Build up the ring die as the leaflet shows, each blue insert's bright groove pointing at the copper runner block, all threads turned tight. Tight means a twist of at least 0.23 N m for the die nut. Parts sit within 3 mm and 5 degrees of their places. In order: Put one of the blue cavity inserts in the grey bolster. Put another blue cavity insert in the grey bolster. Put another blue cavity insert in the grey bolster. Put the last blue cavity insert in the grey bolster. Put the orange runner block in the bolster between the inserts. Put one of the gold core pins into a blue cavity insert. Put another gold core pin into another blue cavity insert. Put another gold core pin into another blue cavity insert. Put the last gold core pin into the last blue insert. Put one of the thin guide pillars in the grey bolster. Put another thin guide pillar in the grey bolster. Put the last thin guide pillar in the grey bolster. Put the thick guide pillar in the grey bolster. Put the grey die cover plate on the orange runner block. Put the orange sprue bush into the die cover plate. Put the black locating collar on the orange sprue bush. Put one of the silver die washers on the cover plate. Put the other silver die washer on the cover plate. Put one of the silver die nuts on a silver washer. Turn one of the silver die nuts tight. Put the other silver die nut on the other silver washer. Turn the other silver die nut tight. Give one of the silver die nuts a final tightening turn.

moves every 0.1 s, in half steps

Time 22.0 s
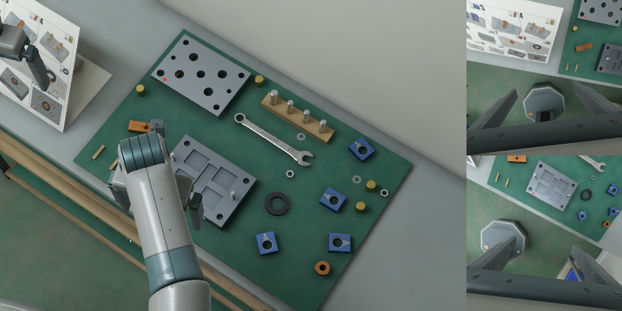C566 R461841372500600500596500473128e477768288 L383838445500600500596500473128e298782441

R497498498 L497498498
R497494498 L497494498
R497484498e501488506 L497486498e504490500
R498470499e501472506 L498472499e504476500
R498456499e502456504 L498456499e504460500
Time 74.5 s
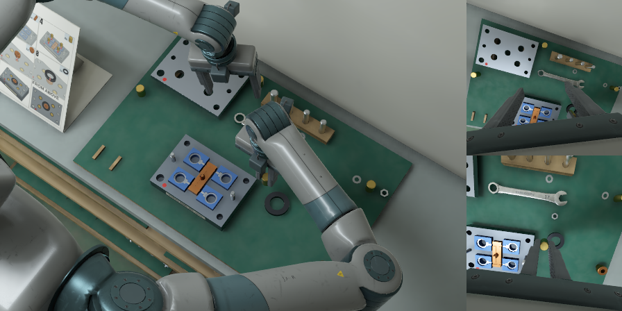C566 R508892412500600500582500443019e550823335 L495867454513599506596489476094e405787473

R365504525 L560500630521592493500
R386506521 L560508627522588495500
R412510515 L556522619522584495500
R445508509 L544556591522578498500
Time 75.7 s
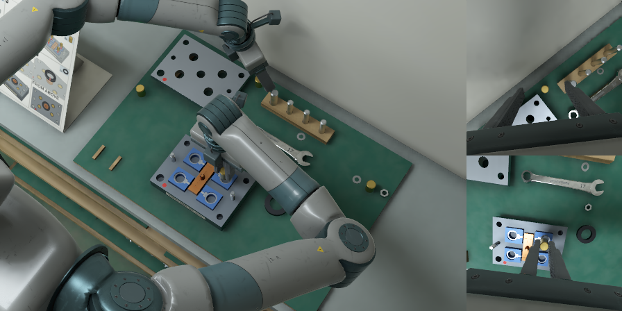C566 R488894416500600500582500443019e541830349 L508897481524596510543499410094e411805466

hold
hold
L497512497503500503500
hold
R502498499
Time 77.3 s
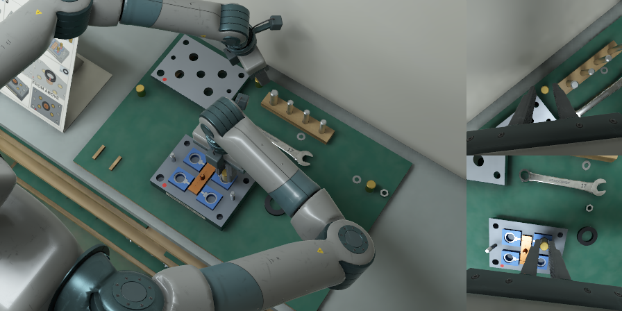C566 R489897416500600500582500443019e541831349 L509900481523597512542501409039e413807465

R497534497 L497534497
R497536497 L499534498
R500532500500500500500 L500532500
L498524501
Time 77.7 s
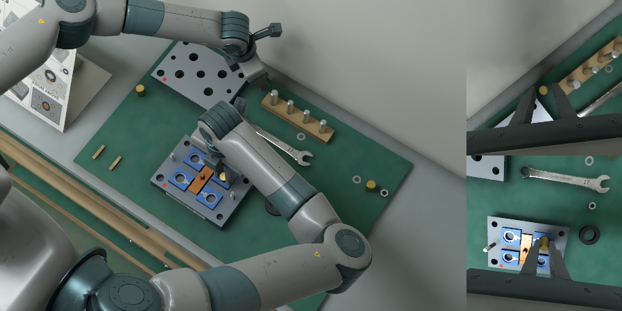C566 R488899415499600500582501443020e540833348 L508905480523597512542501409039e414811462

L498512501
hold
hold
R503508503
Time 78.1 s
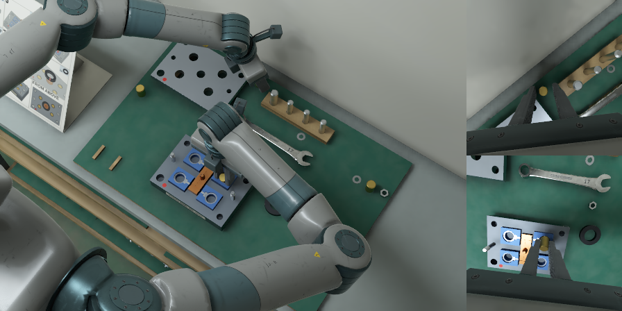C566 R488900415499600500582500443019e540833348 L509907480523597512542502409039e415811462

R502500499
R500494497
R499490496
R497490497
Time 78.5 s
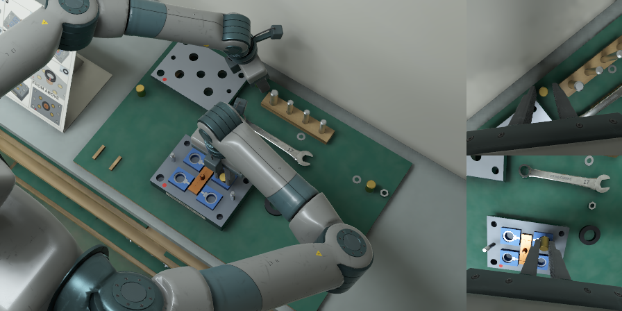C566 R488899415500600500582501443019e540833348 L509908481522597512542501409039e415811462

hold
hold
hold
hold
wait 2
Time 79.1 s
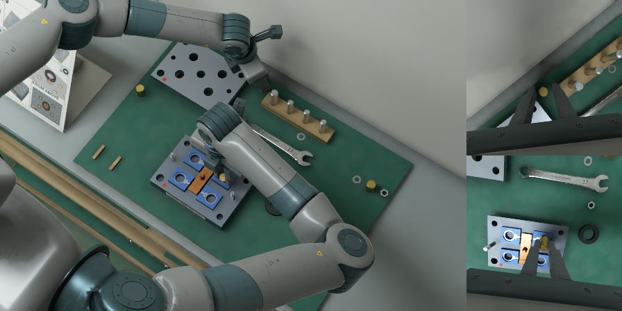C566 R488899414500600501582500443019e540833348 L509908481523597512542501409039e414811462

hold
R494498499
hold
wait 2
R497498500495500504500
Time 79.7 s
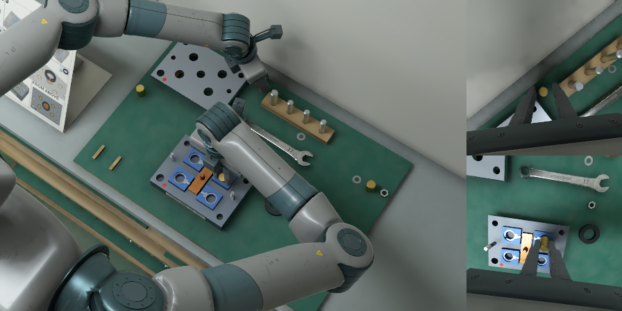C566 R487899414500600500582500443019e540833348 L509908481523597512542501409039e414811462

R497498500491500505500
R498498501485500510500
R498498501482500512500
R498498501479500515500
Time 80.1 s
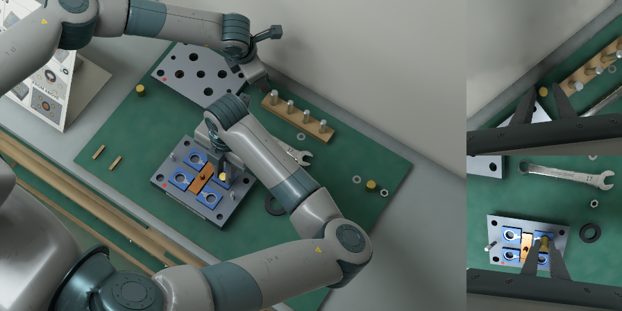C566 R487899415494599492582500443019e540832350 L509908481523597512542501409039e414811462

R498498501477500516500
R500500500476500515500
R500500503477500513500e487492531
R500500503480500514500
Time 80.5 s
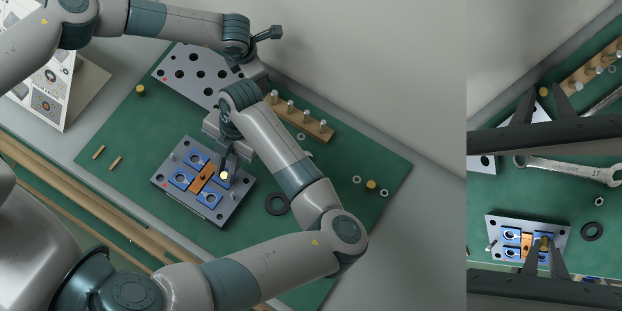C566 R488899415485596478582500443019e538831354 L509908481523597512542501409039e414811462

R500500503482500512500
R500502503486500509500
R500502503491500505500
hold
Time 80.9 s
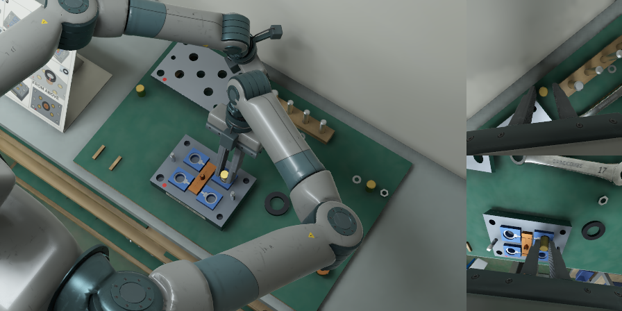C566 R488899415479593469582500443019e536831358 L509908481523597512542501409039e414811462

R501506502
R501508502
R501512502502500499500
hold
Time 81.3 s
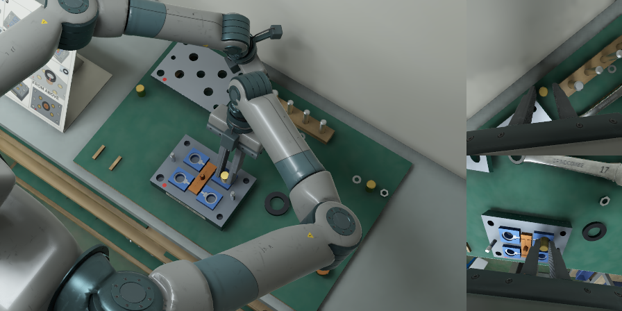C566 R488900415478593469582500443019e536831358 L509908481523597512542501409039e414811462

hold
hold
R498498501502500499509
R498500501503500497500
R500500503506500495500
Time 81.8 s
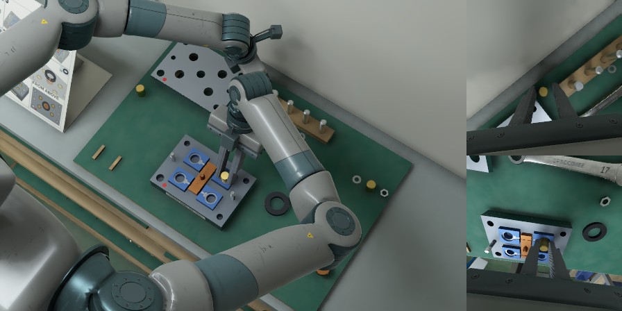C566 R488900415478592469582500443020e535832358 L509908481523597512542501409039e414811462

R500500503514500491509
R500502503521500485500
R503502503529502482509
R503502503532502479500
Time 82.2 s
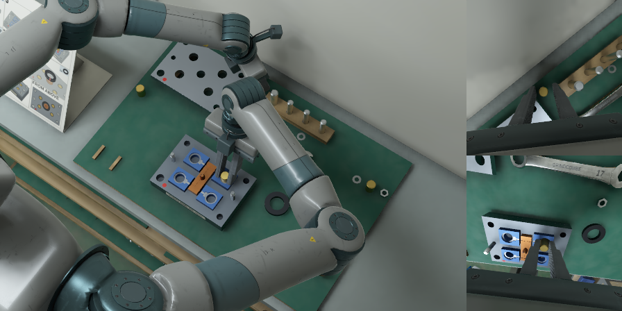C566 R488901415483596476582500443020e537832355 L509908481523597512542501409039e414811462

R500500503533500478500
R498500501530500480500
R497500503524500483500
R498500501517500489500
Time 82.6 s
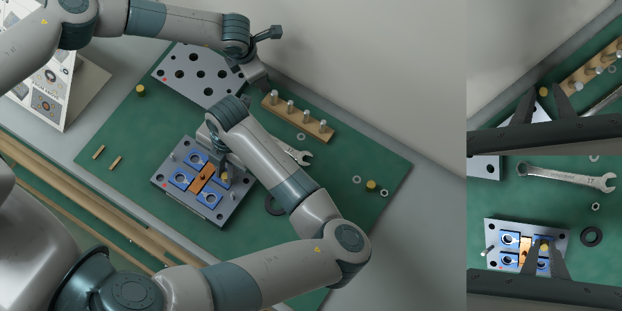C566 R488902416497600496582500443020e539833349 L509908481523597512542501409039e414811462

R498498501509500492500
hold
R498498501503500497500
hold
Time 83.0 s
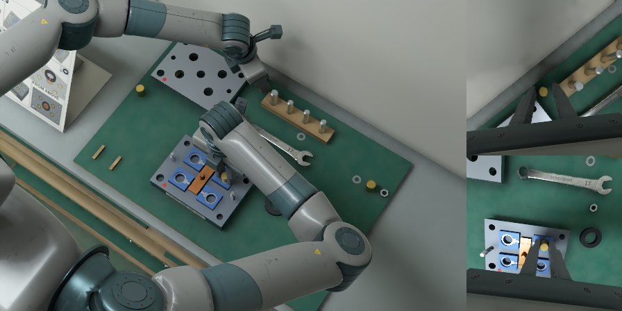C566 R488902416500600500582500443020e539833348 L509908481523597512542501409039e414811462

hold
hold
L496492501
L494486502
hold
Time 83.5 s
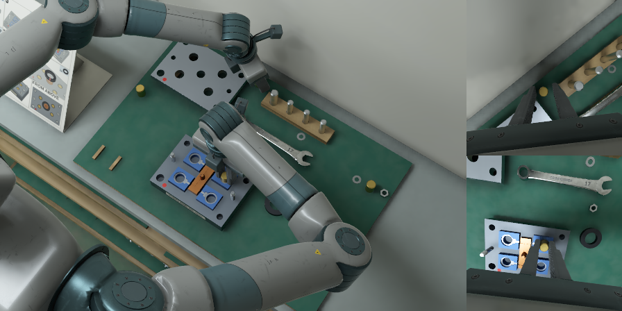C566 R488902416500600500582500443020e539833348 L509908481523597512542501409039e414811462

hold
hold
hold
hold
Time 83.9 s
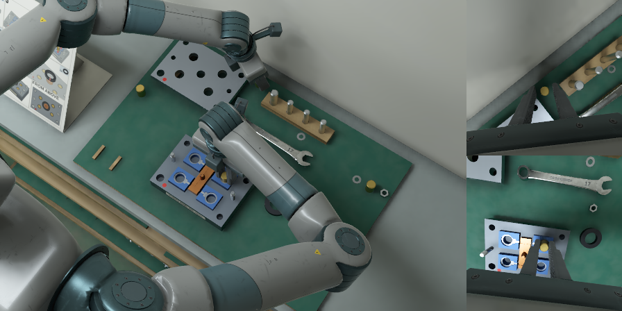C566 R488902416500600500582500443020e539833348 L508907481523597512542501409039e414810462

R497498500500500500519 L497496497500500500472
R499492498
R506470498
R519446498 L496492498
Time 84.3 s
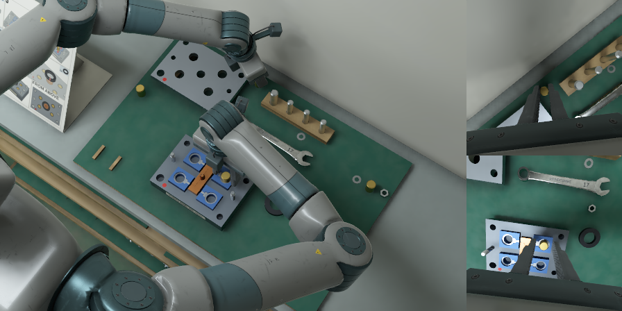C566 R489899416500600500582500443039e540833348 L508906481522597512542501409019e414810462

R550430498e535450489 L495468497
R581428495 L491440489
R609440494 L474420465
R623456492 L454418434
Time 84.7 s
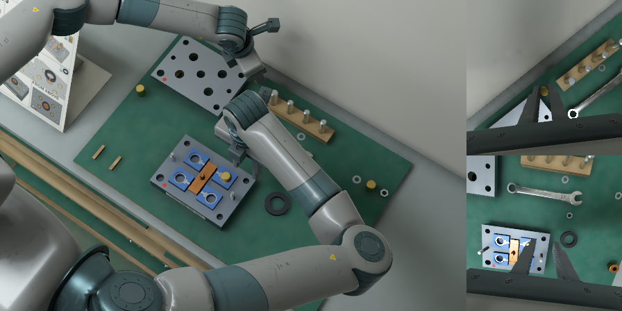C566 R503888415500600500582500443039e547824344 L506897478523597512543502410019e411805466

R630472494 L434438407
R633482495 L421462391
R636490495 L415482384
R636496495 L415494381
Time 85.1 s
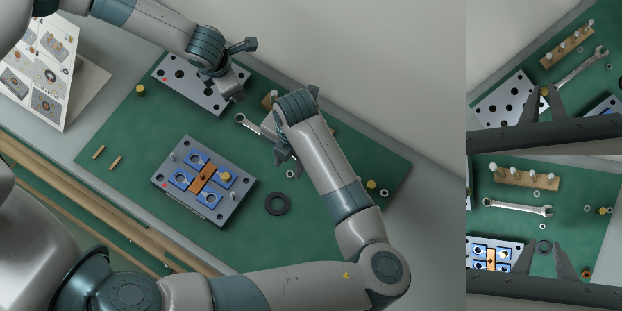C566 R526886414499600500582501443039e552817334 L494891460523596513542502409019e401799473

R637500494 L414498379
R636502495e515474475 L414500379
R636508495 L414502379
R633514495 L418506384
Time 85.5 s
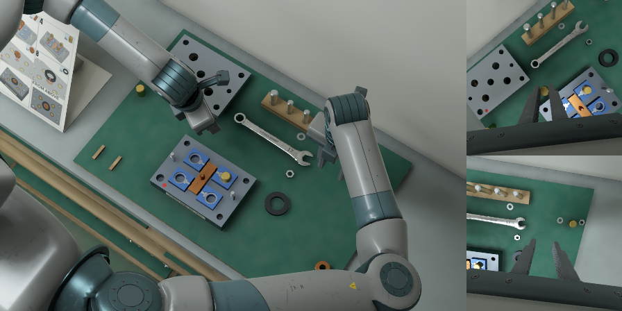C566 R547887414499600500582501443039e555813329 L481891443523596513543502410019e396800475

R627532494 L430512402
R617548494 L446516425
R586558497 L468514454
R551558497
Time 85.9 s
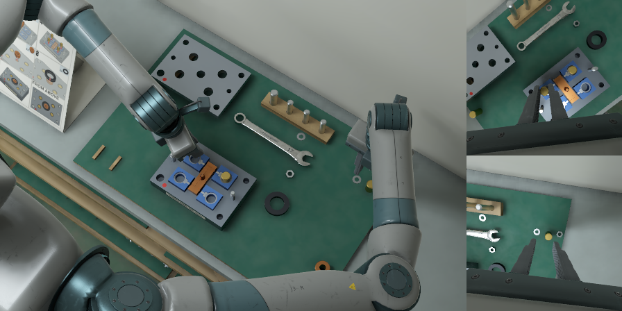C566 R568895412499600500582501443039e555814329 L471893429523597512542502409019e395804475

R522540498
R506520498
hold
hold
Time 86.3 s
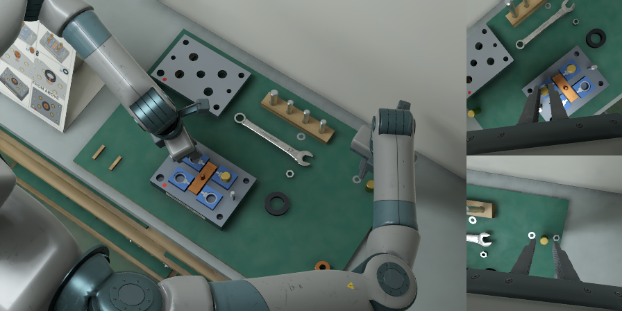C566 R570899412500600500582500443039e554816329 L471894429522597512542501409019e395805474

hold
hold
L497504497
L498510494
R497498500 L498514494
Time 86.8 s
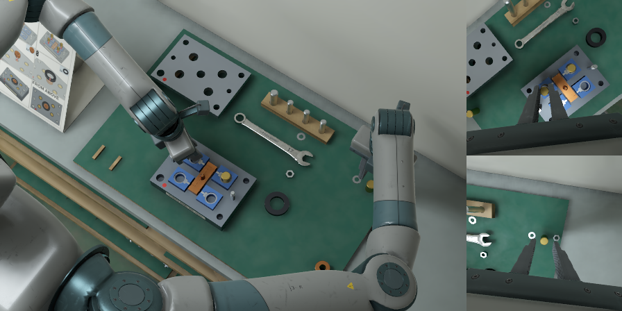C566 R570899412500600500582500443039e554816329 L471895428522597512542501409019e395805474

L497516497
L499518498
L497522500
L497524500
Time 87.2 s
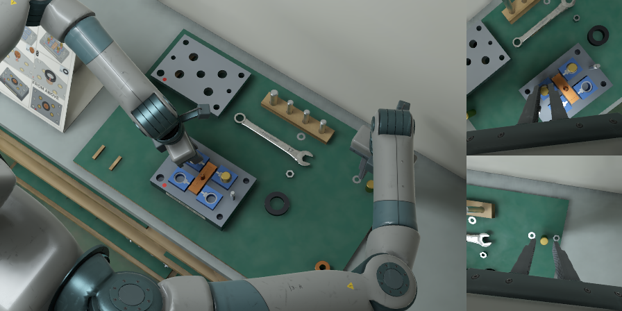C566 R570899412500600500582500443039e554816329 L471898428522597512542501409019e395808473

L496524498
hold
L497506500
hold
hold
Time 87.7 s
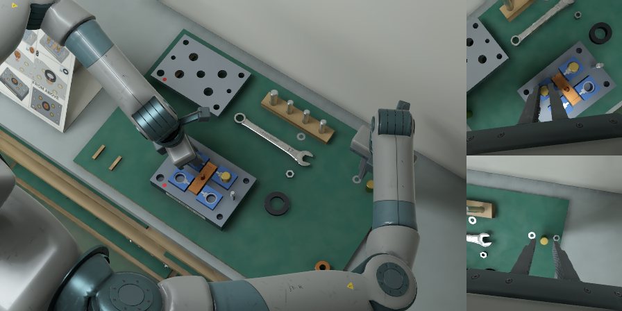C566 R570899412500600500582500443039e554816329 L471901428523597512542501409019e395810473

R497514500 L497500500500500500520
R498530501 L496496501
R497542500 L492472506
R497540500 L487444516500494500500
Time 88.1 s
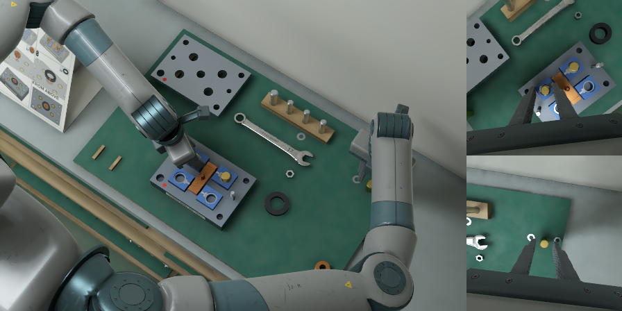C566 R570905412500600500582500443039e553818330 L471899429522597512543501410039e395809473

R499526498 L468426539494470502500
L448424563488442505500
L434440580484416506500
L430460586485402507500
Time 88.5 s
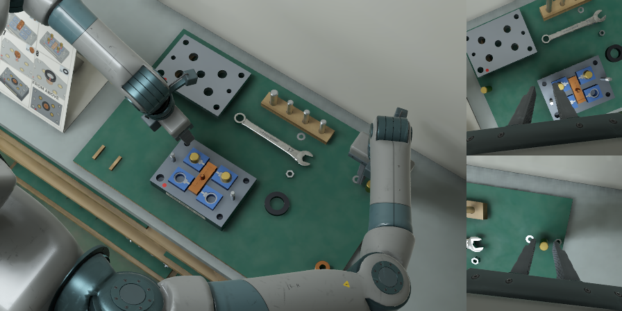C566 R570907412500600500582500443039e552820331 L463887439516598512571497429039e386802478

L431478583488396507500
R497498500 L432488581491394508500e445500512
L434496580494394508500
L434500580496392508500
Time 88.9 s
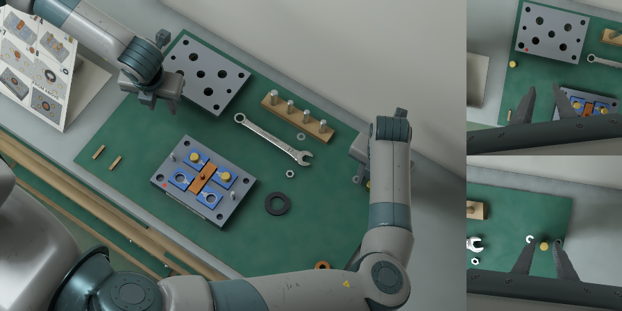C566 R570907412500600500582500443039e552820331 L452886453503599513599499484039e376802481

L434506580499392506500
L431512583502392506500
L429528587507396505500
L431546583508404506500
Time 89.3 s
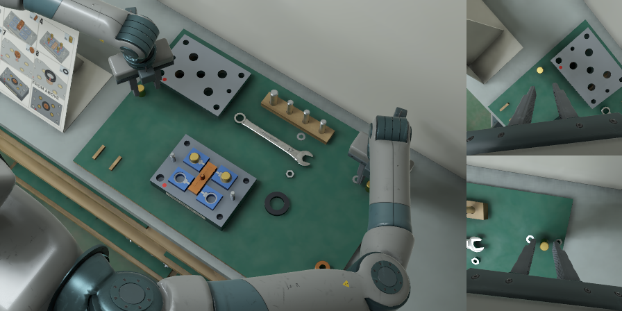C566 R570907412500600500582500443039e552820331 L441889468492599512589502545039e367805481

L445558566508432504500
L465560542505462503500
L482542520
L492522506
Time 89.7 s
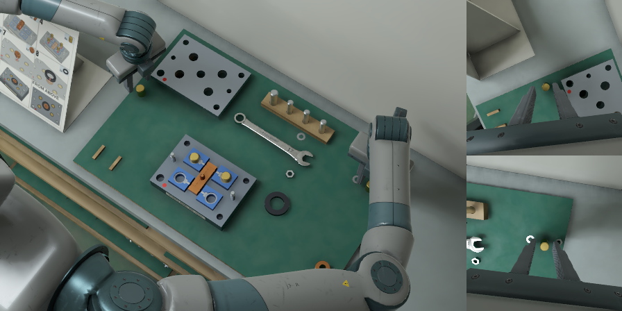C566 R570907412500600500582500443039e552820331 L435898475487598512576502565039e363810480

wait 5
R499496498
hold
hold
R499496498500500500471
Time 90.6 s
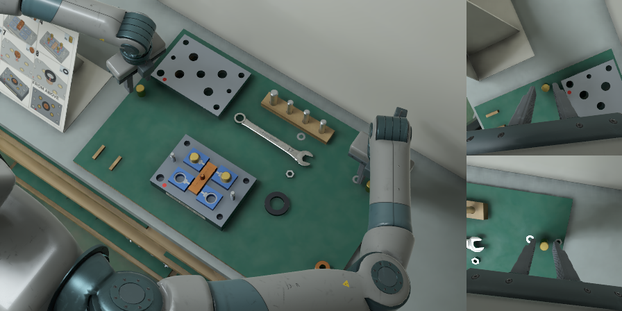C566 R570907412500600500582500443039e552820331 L435898475487598513576502565039e363810480

hold
hold
hold
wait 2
R497484500
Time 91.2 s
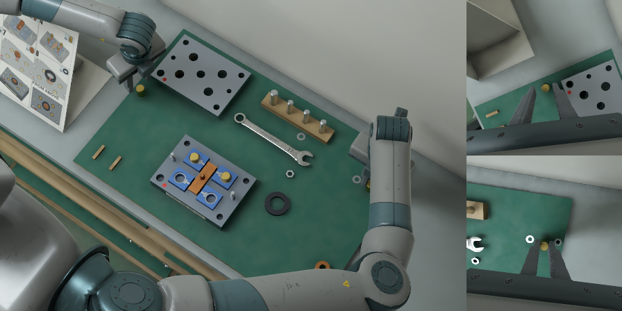C566 R570907412500600500582500443019e552820331 L435898475487598513576502565039e363810480

R497460500e507478499
R489428499
R473402496
R448394493
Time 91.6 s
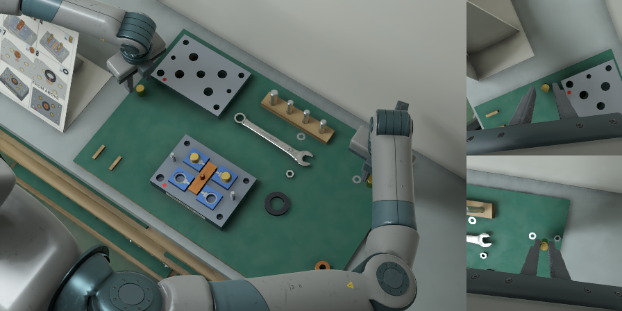C566 R570900412500600501582500443019e555815329 L436898475487598513576502565039e363810480

R421402489
R399422487
R382444486
R374462485e500498503
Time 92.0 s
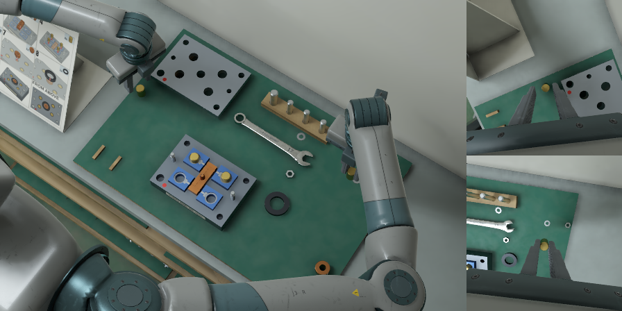C566 R554884411501600501582500443019e557811325 L435898475487598513576502565039e363810480

R368476484e496506511
R365488484e492512519
R364494485
R364498485
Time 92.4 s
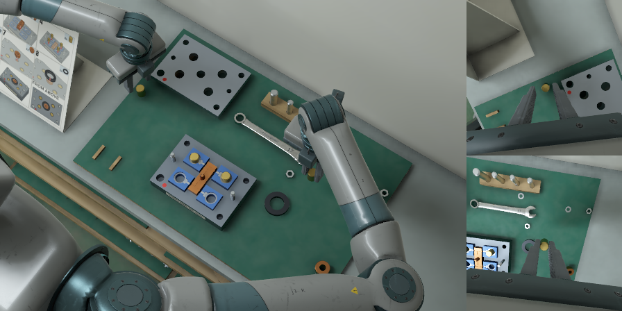C566 R532881409501600501582500443019e556812326 L435898475487598513576502565039e363810480

R365498484
R364500485
R365502484
R366508485
